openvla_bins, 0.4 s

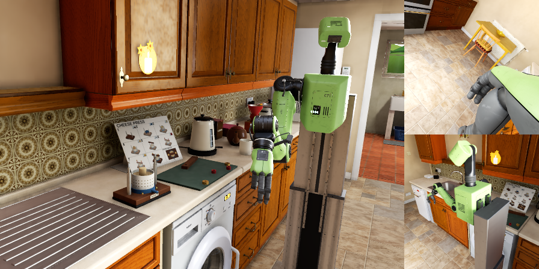R 187 184 1002, -4 97 22, -21 21 -95, 49, tips 15 15 124, 24 79 125, 6 79 125, -10 40 66. Base. Camera 605, 4 -97 -22

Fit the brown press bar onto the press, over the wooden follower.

127 128 129 128 129 129 132 128 128 128 128 128 128 128 128 128 128 128 128 128 128 112
